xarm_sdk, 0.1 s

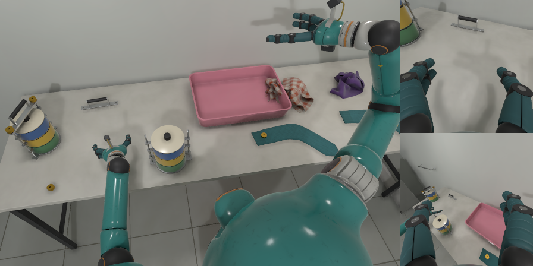R 386 -376 573, 93 22 -29, 20 -98 -9, 126, tips 0 -75 146, 12 74 147, -12 74 147. L 715 120 84, 84 -18 -51, -21 -98 1, 116, tips 0 67 146, 12 -66 147, -12 -66 147. Base. Camera 15 219 987, 46 -37 -81, -62 -78 0
right.set_servo_cartesian([385.6, -375.7, 572.6, -162.2, -72.2, -5.6])
right.set_gripper_position(850)
right.move_thumb(0.0, -74.9, 145.6)
right.move_index(11.5, 73.6, 146.7)
right.move_middle(-11.5, 73.6, 146.7)
left.set_servo_cartesian([715.0, 120.0, 83.6, 178.5, -59.2, -10.7])
left.set_gripper_position(784)
left.move_thumb(0.0, 67.3, 145.8)
left.move_index(11.5, -65.8, 146.6)
left.move_middle(-11.5, -66.3, 147.1)
base.move(0.0, 0.0, 0.0)

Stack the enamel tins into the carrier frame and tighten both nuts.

right.set_servo_cartesian([385.9, -375.5, 572.6, -162.2, -72.2, -5.6])
left.set_servo_cartesian([715.1, 120.1, 83.7, 178.5, -59.1, -10.7])
left.set_gripper_position(782)
left.move_thumb(0.0, 67.5, 145.8)
left.move_index(11.5, -66.2, 146.5)
left.move_middle(-11.5, -65.5, 147.0)
base.move(7.7, 6.4, -0.6)
